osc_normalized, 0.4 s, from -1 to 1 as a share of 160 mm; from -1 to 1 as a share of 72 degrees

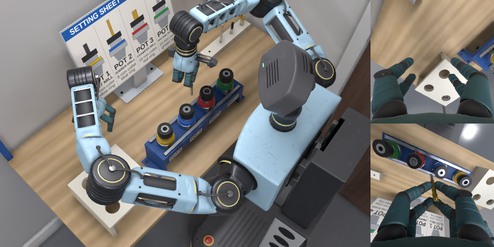R 380 -19 295, 0 0 -100, -30 95 0, 2, tips 18 -7 130, 19 11 131, -19 6 130, -19 -4 130. L 537 230 202, 0 0 -100, -83 -56 0, 70, tips 19 43 131, 19 -43 131, -19 -43 131, -19 43 131. Base. Camera -91 585 1301, 32 -41 -86, -78 -62 0

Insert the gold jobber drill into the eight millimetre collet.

[-0.036, 0.090, -0.125, 0.002, -0.003, 0.067, 1.00, 0.000, 0.000, 0.000, 0.000, 0.000, 0.000, 0.000, 0.000, 0.000, 0.000, 0.000, 0.000, -0.001, 0.003, 0.000, 0.000, 0.000, 0.000, -0.24, 0.000, 0.000, 0.000, 0.000, 0.000, 0.000, 0.000, 0.000, 0.000, 0.000, 0.000, 0.000, 0.000, 0.000, 0.000]
